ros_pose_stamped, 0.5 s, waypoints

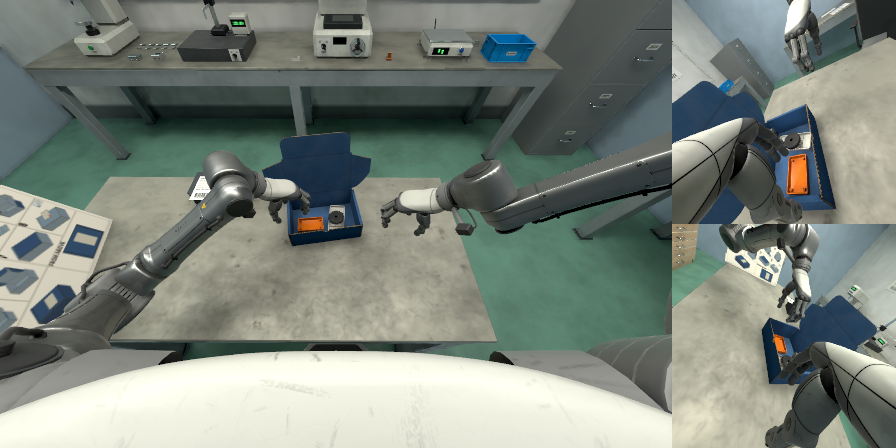R 463 -183 158, 1 0 -100, 44 90 1, 69, tips 12 8 134, 26 94 136, 7 93 135, -11 44 71. L 519 132 138, 0 0 -100, -52 85 0, 63, tips 12 -11 134, 25 -91 135, 7 -91 135, -11 -44 71. Base. Head 0 56. Camera 126 -1 676, 56 0 -83, 0 -100 0
right_pose: {position: {x: 0.4627, y: -0.1826, z: 0.1578}, orientation: {x: 0.227, y: 0.974, z: 0.002, w: 0.005}}
right_gripper: {position: 0.0689}
right_thumb: {thumb_x: 0.0116, thumb_y: 0.0083, thumb_z: 0.1342}
right_index: {index_x: 0.0259, index_y: 0.0937, index_z: 0.1359}
right_middle: {middle_x: 0.0069, middle_y: 0.0931, middle_z: 0.1353}
right_ring: {ring_x: -0.0107, ring_y: 0.0437, ring_z: 0.0711}
left_pose: {position: {x: 0.5194, y: 0.1320, z: 0.1379}, orientation: {x: -0.270, y: 0.963, z: 0.002, w: 0.000}}
left_gripper: {position: 0.0634}
left_thumb: {thumb_x: 0.0121, thumb_y: -0.0111, thumb_z: 0.1345}
left_index: {index_x: 0.0255, index_y: -0.0908, index_z: 0.1353}
left_middle: {middle_x: 0.0072, middle_y: -0.0907, middle_z: 0.1348}
left_ring: {ring_x: -0.0107, ring_y: -0.0436, ring_z: 0.0715}
base: {forward: 0.0000, left: 0.0000, turn_left: 0.000}
head: {pan: 0.001, tilt: 0.978}

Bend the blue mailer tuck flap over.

right_pose: {position: {x: 0.5137, y: -0.0903, z: 0.2247}, orientation: {x: 0.330, y: 0.943, z: 0.023, w: 0.038}}
right_gripper: {position: 0.0495}
right_thumb: {thumb_x: 0.0132, thumb_y: 0.0179, thumb_z: 0.1342}
right_index: {index_x: 0.0259, index_y: 0.0836, index_z: 0.1359}
right_middle: {middle_x: 0.0069, middle_y: 0.0811, middle_z: 0.1353}
right_ring: {ring_x: -0.0107, ring_y: 0.0437, ring_z: 0.0712}
left_pose: {position: {x: 0.5198, y: 0.1338, z: 0.1378}, orientation: {x: -0.266, y: 0.964, z: 0.002, w: 0.000}}
left_gripper: {position: 0.0463}
left_thumb: {thumb_x: 0.0131, thumb_y: -0.0188, thumb_z: 0.1339}
left_index: {index_x: 0.0254, index_y: -0.0821, index_z: 0.1353}
left_middle: {middle_x: 0.0066, middle_y: -0.0831, middle_z: 0.1349}
left_ring: {ring_x: -0.0106, ring_y: -0.0436, ring_z: 0.0716}
base: {forward: 0.0000, left: -0.0004, turn_left: 0.000}
